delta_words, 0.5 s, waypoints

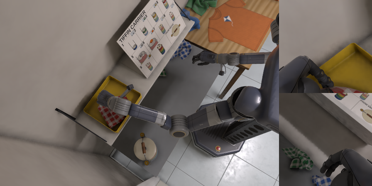R 221 1295 672, -47 87 17, -82 -50 28, 26, tips 15 26 124, 24 67 125, 6 67 125, -10 40 66, -21 39 59. L -304 1041 352, -16 98 11, 81 19 -55, 0, tips 14 -36 125, 24 -49 125, 9 -51 125, -10 -43 56, -22 -42 51. Base. Camera 1484, -12 93 34, 99 13 0

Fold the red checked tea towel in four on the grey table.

R right 0 tipaway 0 open 1t500500500i500501500m500500500r500500499l500500500 L left 29 down 9 away 19 tipleft 1t504475490i497511495m497510494r500500500l501501501 B499500500
